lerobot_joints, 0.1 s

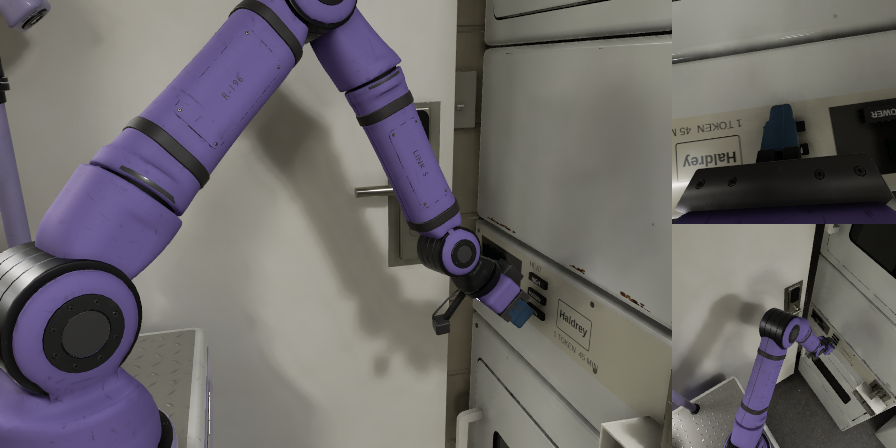R joints -36 43 -18 116 13 -22 10, 861 142 967, 72 5 -70, -7 100 1, 0. Camera 405 -599 1373, 19 94 -28, 98 -21 -3
{"j1.pos": -36.3, "j2.pos": 43.5, "j3.pos": -17.6, "j4.pos": 116.4, "j5.pos": 13.1, "j6.pos": -22.1, "j7.pos": 10.3, "grip.pos": 0}

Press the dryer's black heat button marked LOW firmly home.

{"j1.pos": -39.0, "j2.pos": 42.9, "j3.pos": -17.7, "j4.pos": 118.1, "j5.pos": 14.3, "j6.pos": -22.9, "j7.pos": 9.8, "grip.pos": 0}
